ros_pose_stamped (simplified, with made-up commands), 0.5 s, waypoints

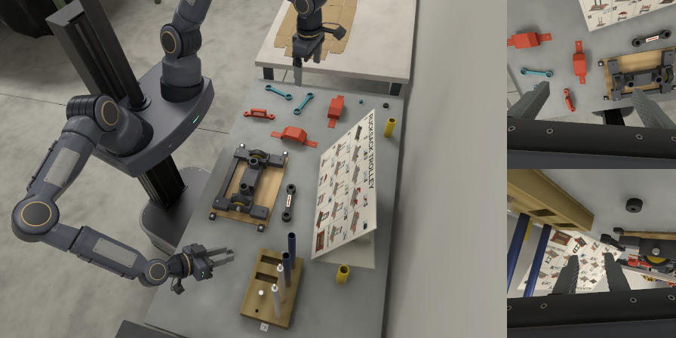R 527 -273 106, 43 76 -48, -90 31 -32, 33. L 517 256 402, 0 0 -100, 0 -100 0, 110. Base. Camera 905 -533 1095, -39 46 -80, 84 54 -10
right_pose: {position: {x: 0.5273, y: -0.2731, z: 0.1057}, orientation: {x: -0.563, y: 0.650, z: 0.172, w: 0.481}}
right_gripper: {position: 0.0334}
left_pose: {position: {x: 0.5165, y: 0.2561, z: 0.4016}, orientation: {x: -1.000, y: 0.000, z: 0.001, w: 0.000}}
left_gripper: {position: 0.1100}
base: {forward: 0.0000, left: 0.0000, turn_left: 0.000}

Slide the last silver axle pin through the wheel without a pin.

right_pose: {position: {x: 0.6141, y: -0.3302, z: 0.0979}, orientation: {x: -0.380, y: 0.778, z: 0.188, w: 0.463}}
left_pose: {position: {x: 0.5166, y: 0.2559, z: 0.4018}, orientation: {x: -1.000, y: 0.000, z: 0.001, w: 0.000}}
base: {forward: 0.0001, left: 0.0000, turn_left: 0.000}
